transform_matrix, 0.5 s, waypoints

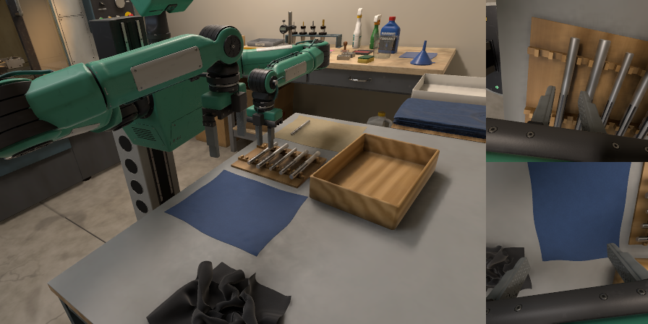R 438 -243 216, 0 0 -100, 0 100 0, 110. L 375 75 59, 1 0 -100, 99 -14 1, 33. Base. Camera 799 -794 514, -45 76 -48, 87 48 -6
right matrix: -1.000 0.000 -0.002 0.438 0.000 1.000 0.001 -0.243 0.002 0.001 -1.000 0.216; gripper: 0.110
left matrix: 0.139 0.990 0.007 0.375 0.990 -0.139 0.001 0.075 0.002 0.007 -1.000 0.059; gripper: 0.033
base: 0.000 0.000 0.000

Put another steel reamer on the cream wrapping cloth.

right matrix: -1.000 0.000 -0.001 0.438 0.000 1.000 0.001 -0.243 0.001 0.001 -1.000 0.216
left matrix: 0.138 0.990 0.008 0.374 0.990 -0.138 -0.004 0.063 -0.002 0.009 -1.000 0.031
